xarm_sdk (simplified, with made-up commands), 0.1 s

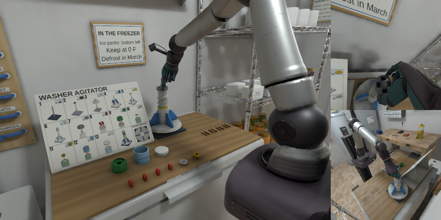R 652 -105 245, 16 21 -96, 76 -65 -1, 37, tips 15 10 125, 15 79 125, 6 45 62, -10 43 56, -22 42 50. Base. Camera -32 487 432, 71 -63 -33, -67 -74 -4
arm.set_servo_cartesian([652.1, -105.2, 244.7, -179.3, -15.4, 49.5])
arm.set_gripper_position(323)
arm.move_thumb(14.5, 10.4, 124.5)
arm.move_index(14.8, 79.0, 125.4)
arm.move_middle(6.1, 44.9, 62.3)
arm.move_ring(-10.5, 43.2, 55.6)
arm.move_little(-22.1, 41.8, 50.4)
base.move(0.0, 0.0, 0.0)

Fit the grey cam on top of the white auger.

arm.set_servo_cartesian([652.2, -105.4, 246.1, -179.3, -15.4, 49.7])
arm.set_gripper_position(347)
arm.move_thumb(14.5, 7.5, 124.5)
arm.move_index(14.7, 82.1, 125.4)
arm.move_ring(-10.7, 43.5, 55.4)
arm.move_little(-21.4, 41.0, 51.2)
